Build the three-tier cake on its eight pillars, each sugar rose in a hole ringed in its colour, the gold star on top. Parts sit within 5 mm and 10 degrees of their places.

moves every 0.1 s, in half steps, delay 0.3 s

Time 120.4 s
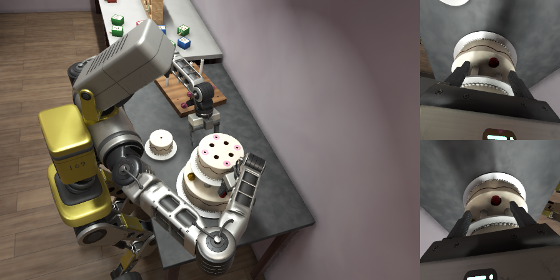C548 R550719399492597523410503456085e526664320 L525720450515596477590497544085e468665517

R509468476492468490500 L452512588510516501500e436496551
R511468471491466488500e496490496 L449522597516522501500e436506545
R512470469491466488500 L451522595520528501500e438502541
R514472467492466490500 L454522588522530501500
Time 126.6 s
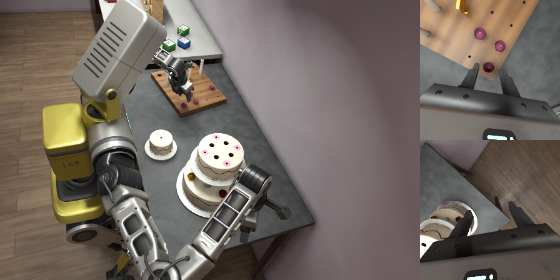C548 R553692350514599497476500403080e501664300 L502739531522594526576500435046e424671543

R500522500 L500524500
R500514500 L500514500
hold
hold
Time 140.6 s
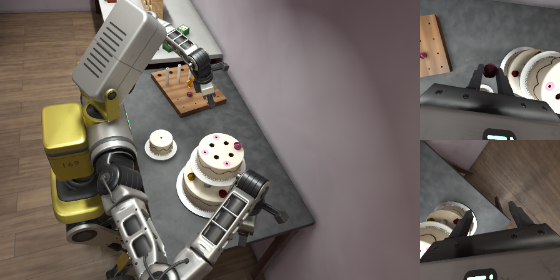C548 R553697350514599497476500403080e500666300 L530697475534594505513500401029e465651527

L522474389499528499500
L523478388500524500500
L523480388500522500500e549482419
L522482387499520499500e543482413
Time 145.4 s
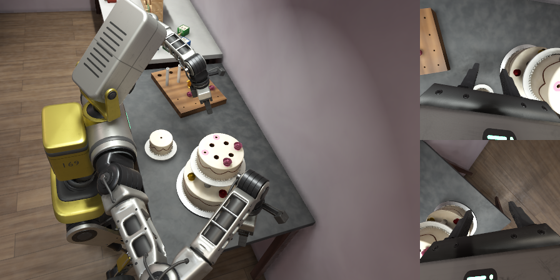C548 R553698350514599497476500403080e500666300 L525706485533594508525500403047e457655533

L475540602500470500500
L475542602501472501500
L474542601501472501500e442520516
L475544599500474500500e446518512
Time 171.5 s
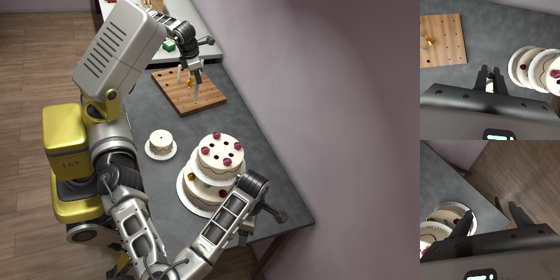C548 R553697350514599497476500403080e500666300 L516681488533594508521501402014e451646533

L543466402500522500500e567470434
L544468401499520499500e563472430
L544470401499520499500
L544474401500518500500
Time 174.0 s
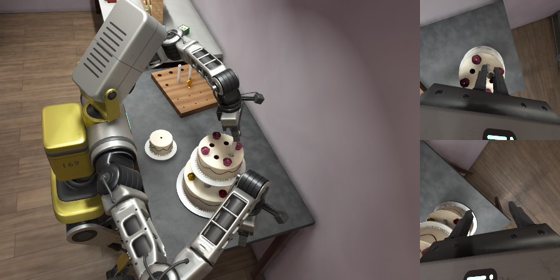C548 R553697350514599497476500403080e500666300 L547681420534594493480500402014e490641484

L497554500
L497534500
L497520500
R503502500 L500512500
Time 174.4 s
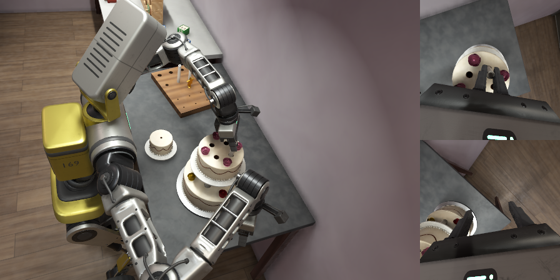C548 R553697350514599497476500403080e500666300 L547694420534594493480500402014e491646486

L500502500
L500500500
hold
hold
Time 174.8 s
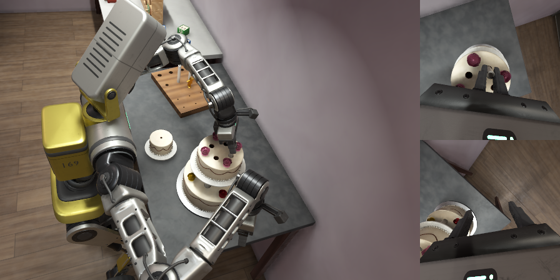C548 R553698350514599497476500403080e500666300 L547694420534594493480500402014e491646486

L499500499500500500515
hold
L500500500
hold
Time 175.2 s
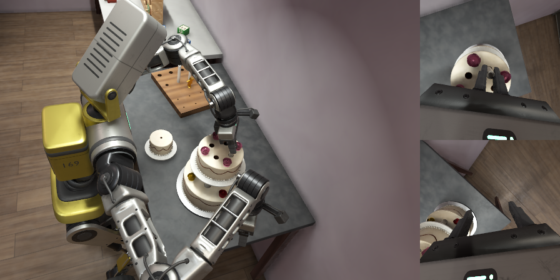C548 R553697350514599497476500403080e500666300 L547694420534594493480500402017e491646486

L500488500
L500468500
L500450500
L500442503
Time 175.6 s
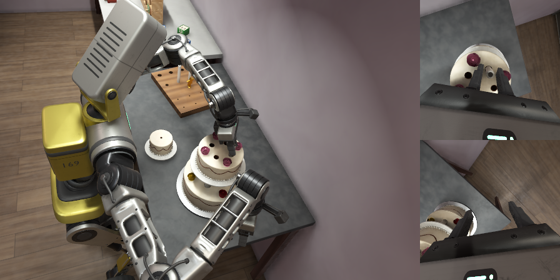C548 R553697350514599497476500403080e500666300 L547694420534594493480500402029e491645486

L495446520
L485460547500498500500
L475476574501496501504
L468490592501492501500
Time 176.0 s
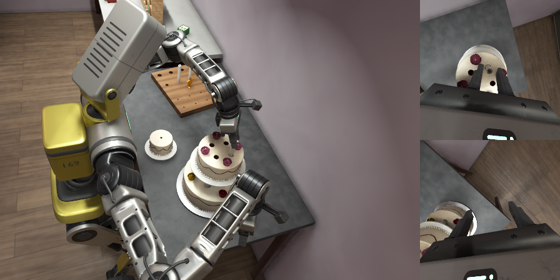C548 R553698350514599497476501403080e500666300 L546681423534594493480500402029e489641485

L466502601500490503500
L464510605499488501500e451506587
L466514604499484501500e447508583
L466516604500482503500e446512575
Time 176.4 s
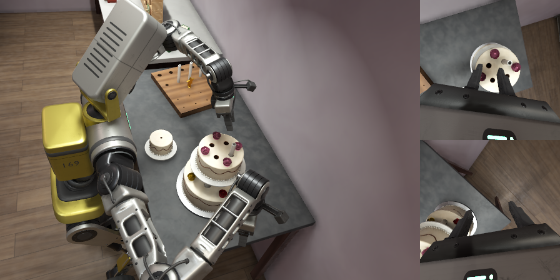C548 R553697350514599497476501403080e500666300 L540679439533594495485500401033e482640501

L466520604500480506500
L466522604499478504500
L464522602499476504500
L464522602500476503500
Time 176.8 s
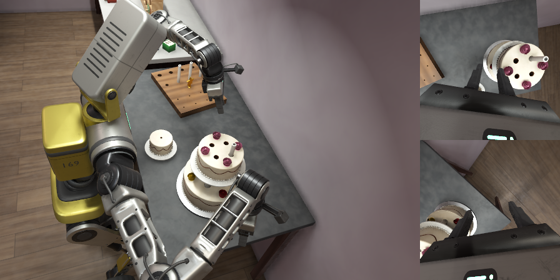C548 R553697350514599497476501403080e500666300 L533683462532595498497499400033e471643518

L464524602501476504500
L464524602500474506500e434520542
L464526602499472504500e432520537
L466524601499472504500
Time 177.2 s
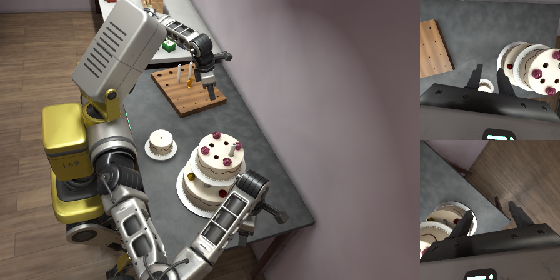C548 R553697350514599497476501403080e500666300 L525688483530595503515498401033e457649531

L464528602499472504500
L466528601499472504500
L466528601501474504500
L466528601501474504500
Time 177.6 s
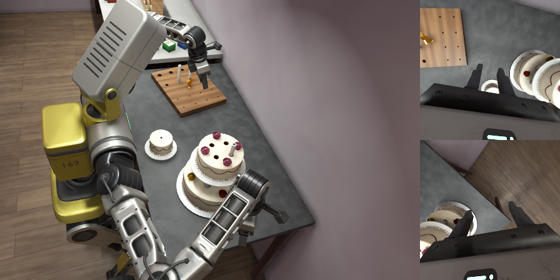C548 R553697350514599497476500403080e500666300 L518693505526596507535497406033e443654538

L466530601500474503500
L464532599499474504500
L464534599499476504500
L464534599500478503500e459512502
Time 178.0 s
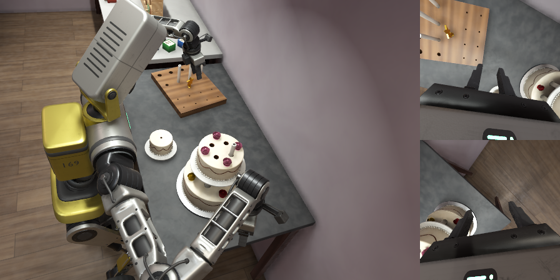C548 R553697350514599497476500403080e500666300 L510699527522597512552498415033e431661541

L466534598500480503500e465514502
L467534596500482503500e469514500
L467540596500484503500
L467542596501486501500
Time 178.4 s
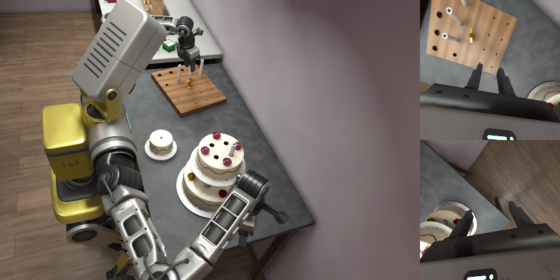C548 R553697350514599497476500403080e500666300 L503707548517598514566499425033e422665542

L468546592501488501500
L470552585500492500500
L475552568500494500500
L485546544
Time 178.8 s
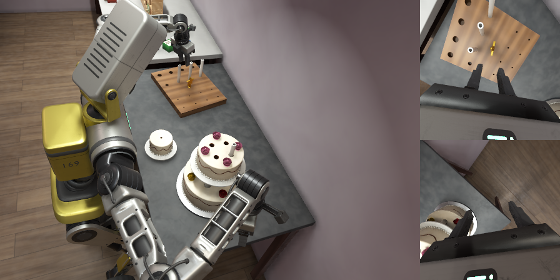C548 R553697350514599497476500403080e500666300 L496716568514598515573500432033e418668542

L495532523
L499516507
hold
hold
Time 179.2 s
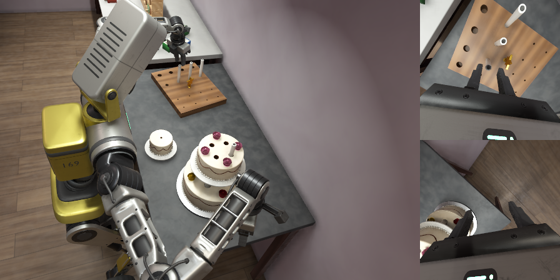C548 R553697350514599497476500403080e500666300 L492725579514598515575500434033e418670542

hold
L500518500
L501536501
L500544500
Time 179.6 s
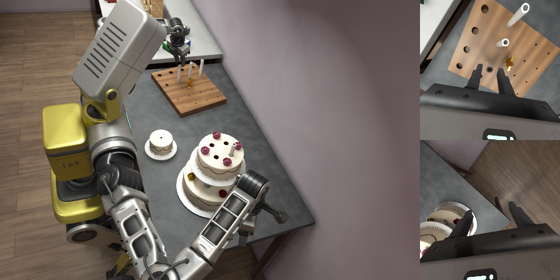C548 R553697350514599497476500403080e500666300 L492726579514598516575500434033e418670542

L501538499
L501522499
hold
L500500500
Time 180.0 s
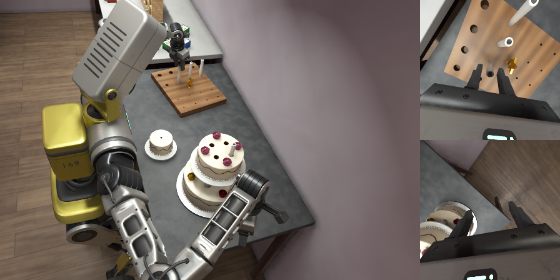C548 R553697350514599497476500403080e500666300 L492734579514598516575500434033e418672543

L500500500500500500475
hold
hold
hold
L500496500
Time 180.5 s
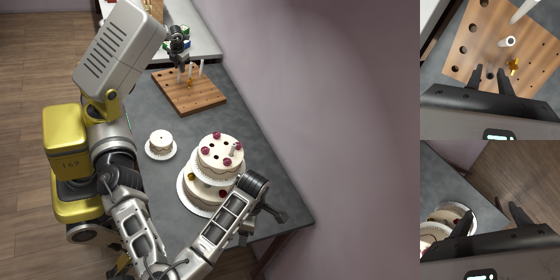C548 R553697350514599497476500403080e500666300 L492735579514598516575500434014e419672543

L500478500
L500454500
L500440500
L501436496
L508430477
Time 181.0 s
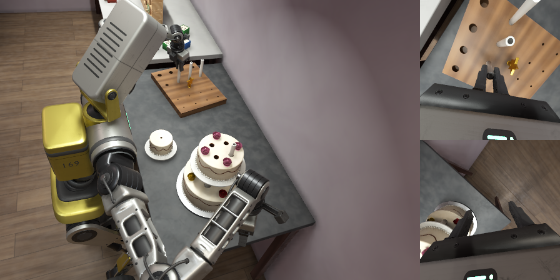C548 R553697350514599497476500403080e500666300 L492732579514598516575500434014e418671543

L517426455500502500500
L525428432500506500500
L529436416500510500500e510476498
L533442409500512500500
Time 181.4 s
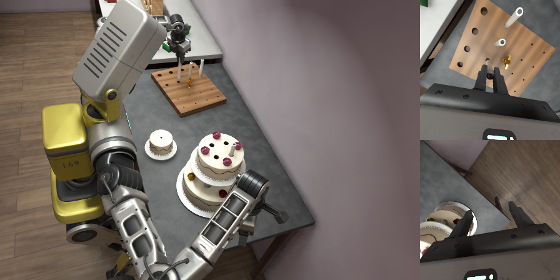C548 R553697350514599497476500403080e500666300 L493717576514598516575500434014e418669542

L533444406499514501500
L534448405499516501500
L536450403500520500500
L534452402500522500500
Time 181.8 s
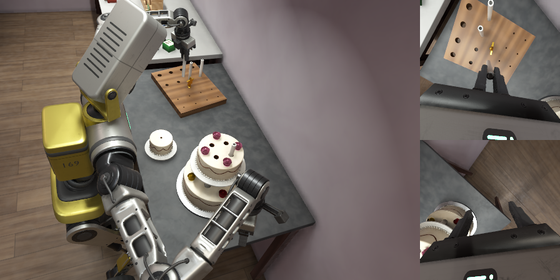C548 R553697350514599497476500403080e500666300 L500704558515598515570500428014e422664542

L534452402497522500500
L536454401497524500500e548464488
L536456401500526500500
L534458399500526500500
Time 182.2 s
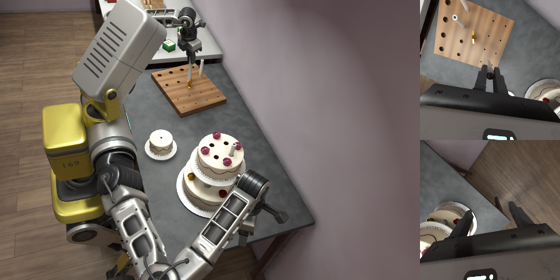C548 R553697350514599497476500403080e500666300 L507693537517598513559501419014e431659541

L536460398500526500500
L536460398499526499500
L536460398499528499500e559462466
L536462398500528500500e560460458
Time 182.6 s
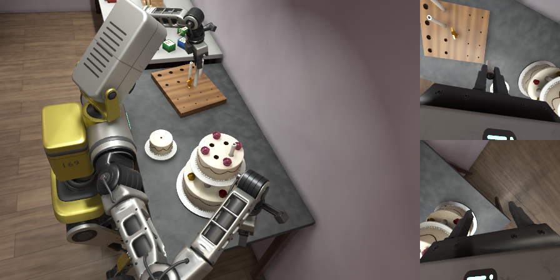C548 R553697350514599497476500403080e500666300 L514684516518598509543501410014e443651537

L536464398500526500500e565464454
L536464398500526500500e563468450
L536468398497524500500e563470444
L537470396499524499500e560472439
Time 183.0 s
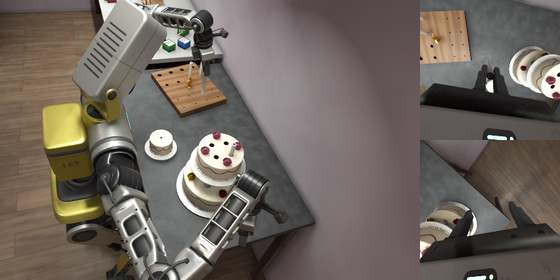C548 R553698350514599497476500403080e500666300 L522675494520598506524501403014e456643528

L536472395500522500500e559474432
L536474395500520500500e557476425
L537478394499518499500e553480420
L537486394499516499500e550486418
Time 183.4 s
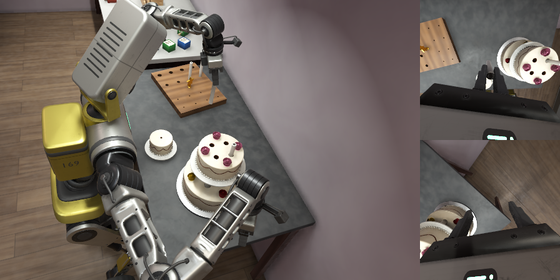C548 R553697350514599497476500403080e500666300 L530669472520598501506500400014e469637515

L537496394500514500500e546492413
L536516401500510500500
L530534412500506497500
L521544442499504499500
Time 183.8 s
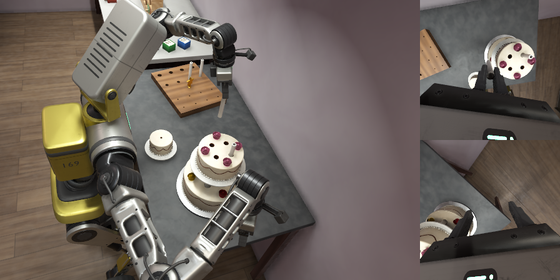C548 R553697350514599497476500403080e500666300 L537665449520598499493500400014e480634497

L510544473
L504530493
hold
hold
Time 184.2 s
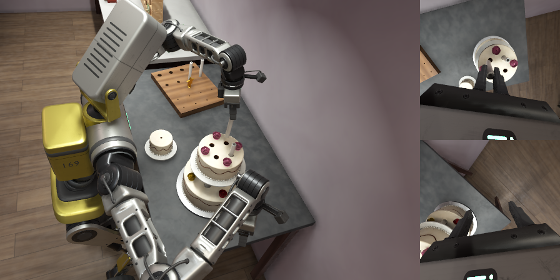C548 R553697350514599497476500403080e500666300 L543672433520598498489500401014e486637488

hold
hold
hold
L499500501
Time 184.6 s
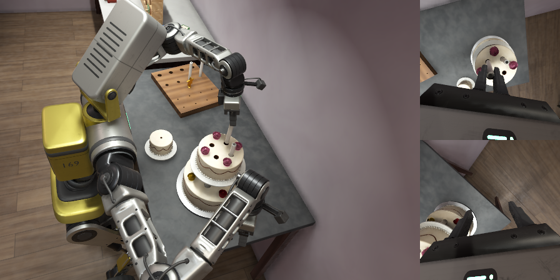C548 R553697350514599497476500403080e500666300 L543674433520598497489500401014e487637488

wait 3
L501504501
L500510503
L499518501
L500526500
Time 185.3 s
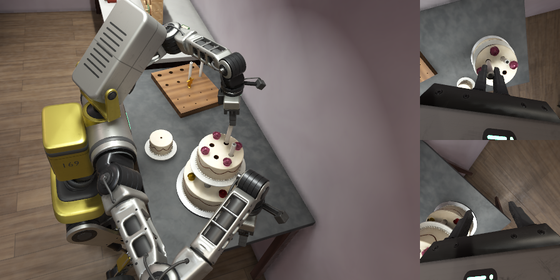C548 R553697350514599497476500403080e500666300 L543674433520598497489500401014e487637488

L501542499
L500560500
L500570500
L500570500
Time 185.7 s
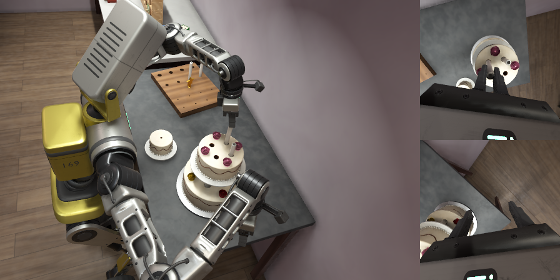C548 R553697350514599497476500403080e500666300 L543678433520598497489499401014e487640490

L501564501
L501554501
L500534500
L500520500
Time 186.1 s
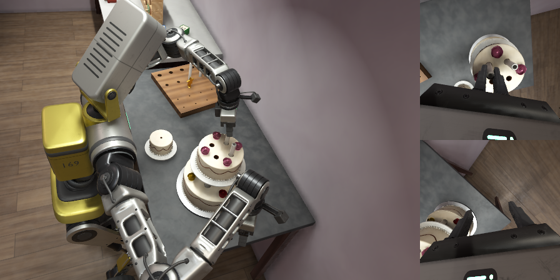C548 R553697350514599497476500403080e500666300 L543691433520598497489500401014e489645493

L501510501
L501502501
L500500500
L500500500
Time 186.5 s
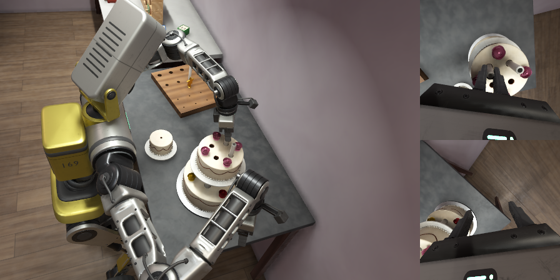C548 R553697350514599497476501403080e500666300 L543694433521598497489500401014e489646493

hold
hold
L500500500500500500515
hold
hold
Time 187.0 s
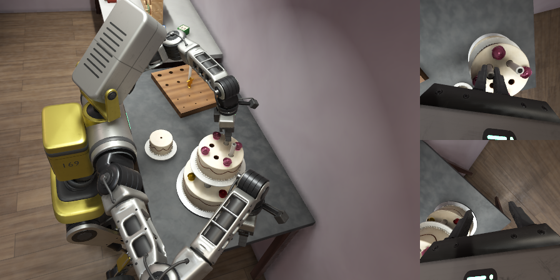C548 R553697350514599497476500403080e500666300 L543694433520598497489500401014e489646493

hold
L500496500
L500478500e494482494
L500456500
L499444501
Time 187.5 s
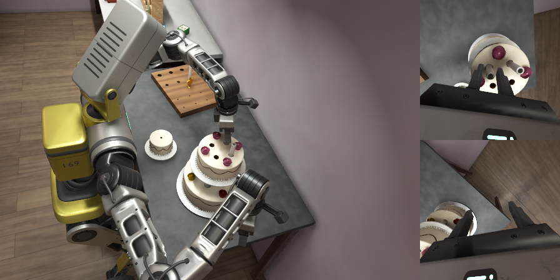C548 R553697350514599497476500403080e500666300 L543694433520598497489500401029e489646493

L497444509
L493454535501498499500
L486468565501496499504
L478484591500494500500
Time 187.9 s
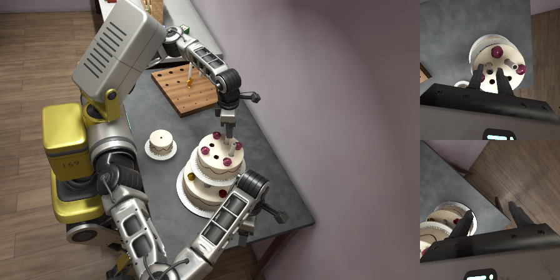C548 R553697350514599497476500403080e500666300 L543685433520598497489499401029e487641491

L475498602500490500500
L476510608501486499500
L474516609501484499500
L474518609501482499500e444512571
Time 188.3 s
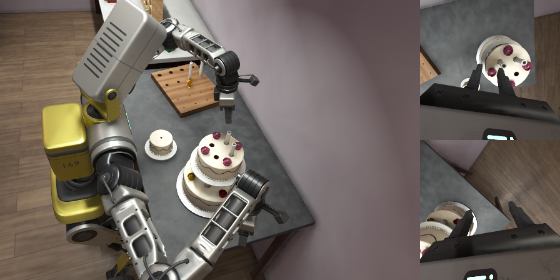C548 R553697350514599497476500403080e500666300 L539679448521598498492500400033e480640505

L476518608501478499500
L477520606503476497500
L476524608503474497500
L476524608503472497500
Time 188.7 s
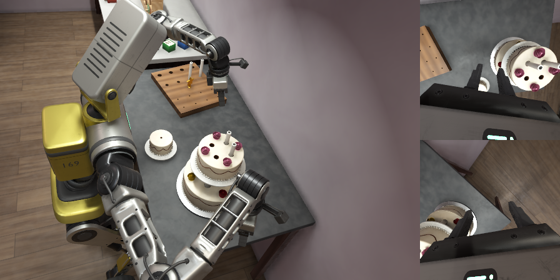C548 R553697350514599497476501403080e500666300 L534682471523597502505501400033e468643521

L476524608503472497500
L477526606503472497500e440520536
L476528608503470497500
L476528605501470496500
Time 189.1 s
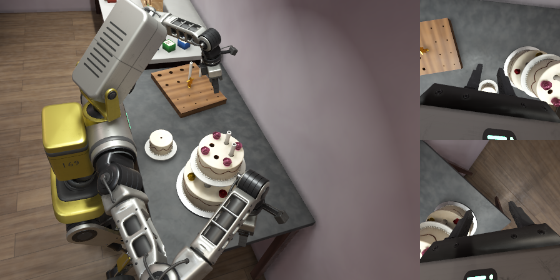C548 R553697350514599497476500403080e500666300 L529687494524597508524502403033e456649531

L476528605501470496500
L474530606503470497500
L474530606503470497500
L476532605503470497500
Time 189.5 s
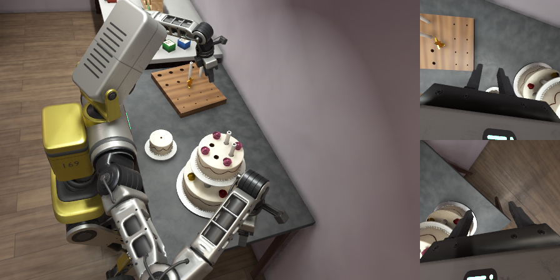C548 R553697350514599497476500403080e500666300 L524693517525596514544502410033e444654538

L476534605503472497500e462518510
L476534605501474496500e468512507
L474534603501476496500e469514506
L475536602503478497500e477522506
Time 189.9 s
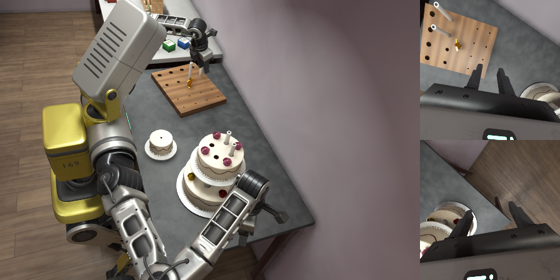C548 R553697350514599497476500403080e500666300 L518700540523595521563502422033e435660541

L477540601501480499500e484522504
L477542601501482499500e492516503
L475546599501484499500
L477550592501488499500
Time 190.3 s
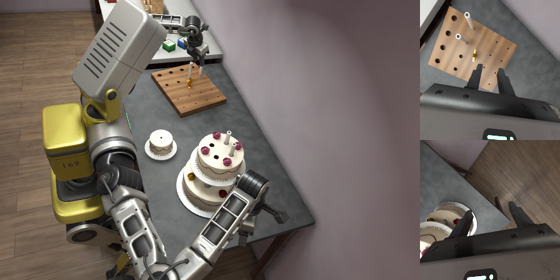C548 R553697350514599497476501403080e500666300 L513709564521594525576501436033e430663542

L481554582501492499500
L488552558501496499500
L492544534
L496524513
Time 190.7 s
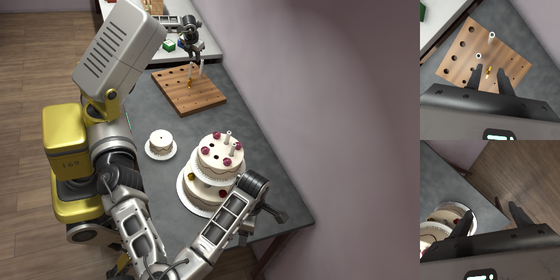C548 R553697350514599497476500403080e500666300 L508718582519594527582500443033e430667542

L500508503
L500500500
hold
L500502500
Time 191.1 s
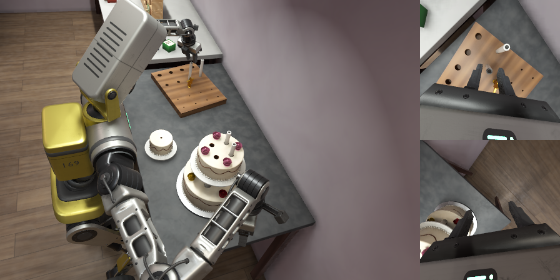C548 R553697350514599497476500403080e500666300 L507725588519594528582500443033e431669542

L501518499
L501536499
L500544500
L500540500
L500524500
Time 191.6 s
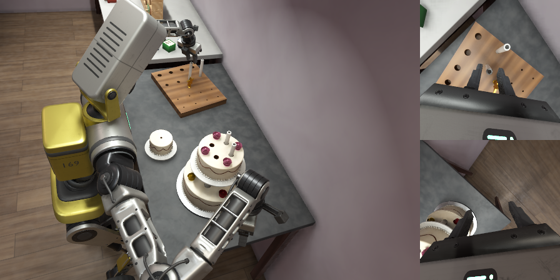C548 R553697350514599497476500403080e500666300 L507728588519594528582500443033e431670542

hold
hold
L500500497500500500475
hold
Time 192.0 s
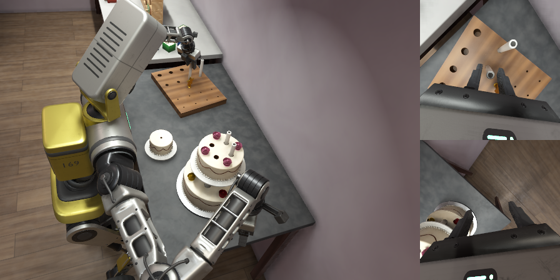C548 R553697350514599497476500403080e500666300 L507735589519594528583500444033e432672542

L500500500
hold
L500496500
L500478500
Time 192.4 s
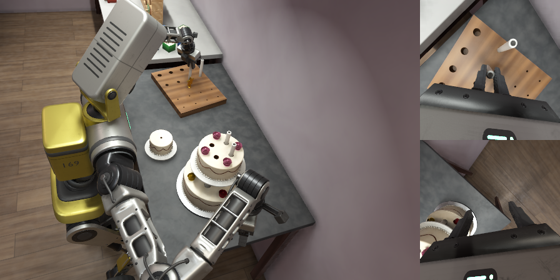C548 R553697350514599497476500403080e500666300 L507735588519594528583500444014e432672542

L500456500
L500442500
L500434497
L503426486
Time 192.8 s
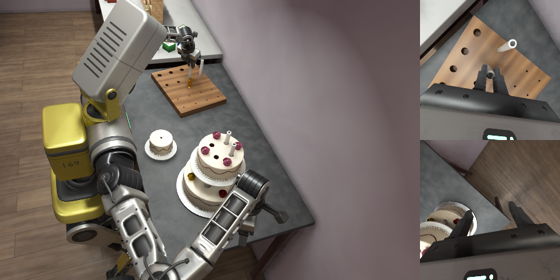C548 R553697350514599497476500403080e500666300 L507732588519594528583500444014e431670542

L505418469500502500500e491470497
L508418446500506500500
L512422428500508500500
L515432414500512500500
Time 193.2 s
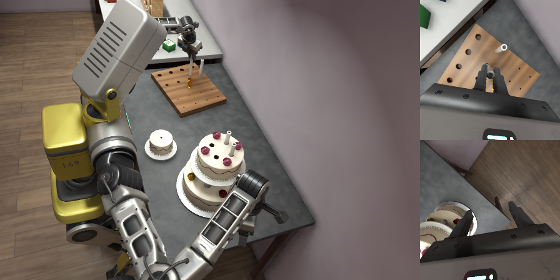C548 R553697350514599497476500403080e500666300 L507717586519594528582500443014e430666542

L516440407500514500500
L516446404499518501500
L519448401499520501500
L519452398500522500500
